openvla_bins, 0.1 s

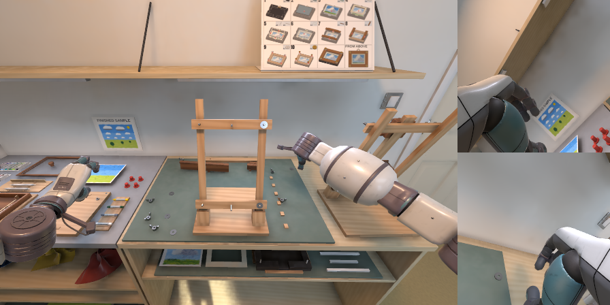R 361 44 885, 18 68 71, 50 -69 53, 19, tips 24 30 133, 25 86 136, 9 54 93. L -474 92 620, -37 15 92, -8 98 -19, 50, tips 21 -23 153, 34 -93 155, 9 -93 154. Base. Head 0 30. Camera 1442, 0 -87 -50

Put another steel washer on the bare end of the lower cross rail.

127 128 144 120 129 138 42 128 128 128 128 128 128 128 128 128 128 128 128 128 128 128 108 128 128 128 128 128 128 128 128 128 128 128 128 128 128
